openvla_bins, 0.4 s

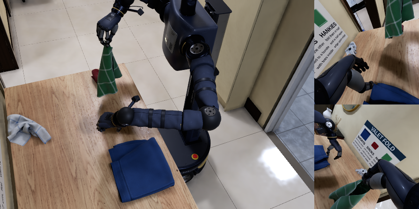R -225 -275 1379, -22 79 57, -56 37 -74, 0, tips 13 43 124, 21 50 126, 2 51 126, -13 47 122, -28 49 109. L -198 101 1354, 2 55 84, 89 38 -26, 40, tips 15 -19 124, 21 -74 125, 4 -75 125, -12 -75 122, -27 -77 110. Base. Camera 2046, 6 -67 -74

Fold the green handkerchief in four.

128 129 128 131 109 108 0 128 128 128 128 128 128 128 128 128 128 128 128 128 128 128 128 128 128 128 128 128 106 128 128 128 128 128 128 128 128 128 128 128 128 128 128 128 128 128 128
